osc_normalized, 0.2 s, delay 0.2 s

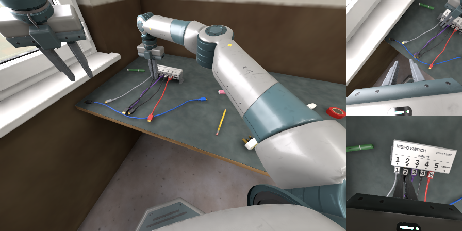R 807 -103 848, 4 -3 -100, -61 -79 0, 7. L 546 153 1048, 34 5 -94, 14 -99 -1, 38. Camera 130 -20 1252, 64 -19 -74, -28 -96 0

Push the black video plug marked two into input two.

[-0.017, 0.017, -0.001, 0.009, 0.004, -0.008, 1.00, 0.000, -0.001, 0.000, 0.000, 0.000, 0.000, 0.40]
